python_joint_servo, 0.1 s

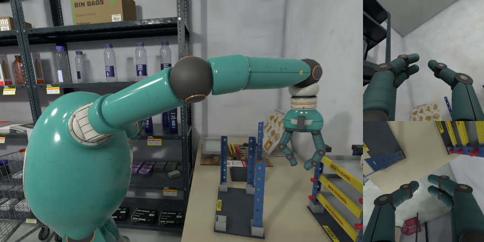R joints 113 81 -110 60 114 -87 58, 510 -533 304, 3 -4 -100, 49 -87 5, 15, tips 0 -17 145, 12 16 146, -12 15 146. L joints -14 47 -21 128 36 63 51, 285 249 322, 50 -26 83, -5 -96 -27, 15, tips 0 17 145, 12 -15 146, -12 -15 146. Torso joints 480. Base. Camera 5 -863 539, 41 89 -21, 91 -42 -3
right.servo_j([1.980, 1.407, -1.924, 1.043, 1.992, -1.511, 1.005])
right.gripper.move(0.015)
right.move_thumb(0.000, -0.017, 0.145)
right.move_index(0.012, 0.016, 0.146)
right.move_middle(-0.012, 0.015, 0.146)
left.servo_j([-0.250, 0.827, -0.374, 2.230, 0.629, 1.091, 0.894])
left.gripper.move(0.015)
left.move_thumb(0.000, 0.017, 0.145)
left.move_index(0.012, -0.015, 0.146)
left.move_middle(-0.012, -0.015, 0.146)
torso.move(0.480)
base.move(0.000, 0.000, 0.000)

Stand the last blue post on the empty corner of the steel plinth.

right.servo_j([1.981, 1.404, -1.925, 1.044, 1.991, -1.513, 1.008])
right.gripper.move(0.016)
right.move_thumb(0.000, -0.018, 0.145)
left.servo_j([-0.250, 0.828, -0.373, 2.227, 0.630, 1.093, 0.897])
left.move_index(0.012, -0.016, 0.146)
left.move_middle(-0.012, -0.016, 0.146)
base.move(0.019, 0.007, 0.069)
